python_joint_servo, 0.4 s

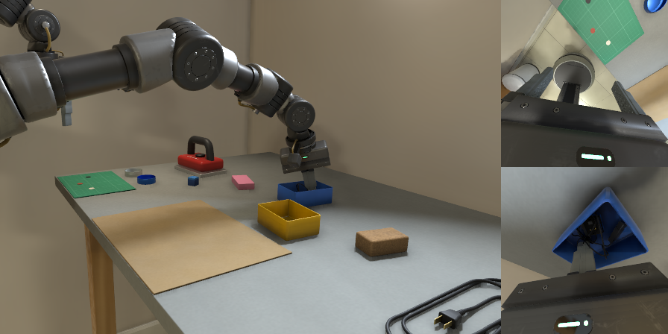R joints -66 145 11 48 -29 38 -72, 682 -639 873, 30 -18 -94, -23 94 -25, 0. L joints 149 -12 -132 94 -27 53 -155, 455 -41 1033, 0 0 -100, 0 -100 0, 110. Torso joints 598. Camera -254 -838 1153, 91 35 -23, 37 -93 3
right.servo_j([-1.158, 2.530, 0.190, 0.830, -0.508, 0.657, -1.252])
right.gripper.move(0.000)
left.servo_j([2.596, -0.205, -2.295, 1.639, -0.475, 0.933, -2.703])
left.gripper.move(0.110)
torso.move(0.598)

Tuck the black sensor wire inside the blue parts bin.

right.servo_j([-1.158, 2.523, 0.222, 0.831, -0.545, 0.642, -1.131])
right.gripper.move(0.010)
left.servo_j([2.596, -0.205, -2.295, 1.640, -0.475, 0.932, -2.702])
